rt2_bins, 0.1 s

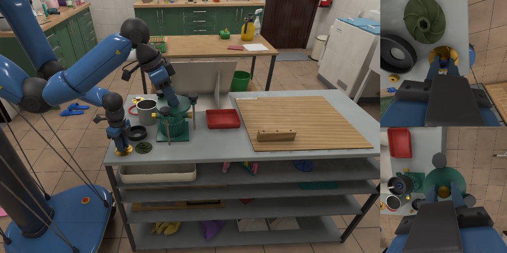R 671 -72 316, 38 10 -92, 24 -97 0, 36. L 434 31 22, -1 0 -100, -38 -92 1, 24. Base. Camera 729 -718 682, -1 80 -59, 100 0 -1

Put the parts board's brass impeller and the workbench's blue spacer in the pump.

0 128 128 128 128 128 128 255 129 129 139 128 127 128 255 128 128 128
